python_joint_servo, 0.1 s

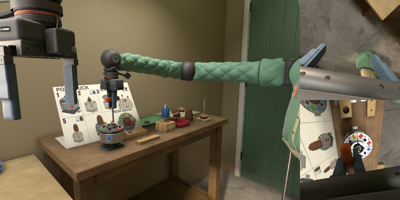R joints 90 21 -82 81 -92 97 -8, 884 9 183, 0 0 -100, -92 39 0, 15. L joints -23 122 20 100 118 -80 20, 705 567 294, 0 0 -100, 0 -100 0, 110. Torso joints 633. Base. Camera 447 827 350, 30 -94 -16, -95 -30 -1
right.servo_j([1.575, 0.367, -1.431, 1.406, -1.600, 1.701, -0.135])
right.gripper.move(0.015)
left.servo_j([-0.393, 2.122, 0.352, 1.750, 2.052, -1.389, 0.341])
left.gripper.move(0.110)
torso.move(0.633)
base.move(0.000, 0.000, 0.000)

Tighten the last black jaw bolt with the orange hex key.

right.servo_j([1.578, 0.366, -1.434, 1.405, -1.596, 1.702, -0.640])
right.gripper.move(0.006)
